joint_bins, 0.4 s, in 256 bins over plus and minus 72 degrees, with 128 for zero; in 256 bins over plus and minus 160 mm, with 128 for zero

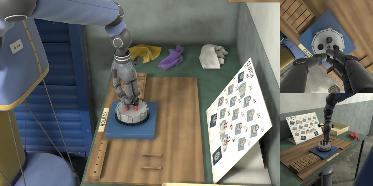R joints 130 29 -126 123 -60 21 -148, 637 -118 930, 1 0 -100, 84 -54 1, 0, tips 0 -10 176, 15 9 177, -15 10 178. Torso joints 553. Base. Camera 1049 -1318 1805, -23 80 -56, 96 26 -3

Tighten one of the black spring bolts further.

125 129 132 127 124 128 201 0 128 130 127 128 126 127 128 127 127 127 128 128 128
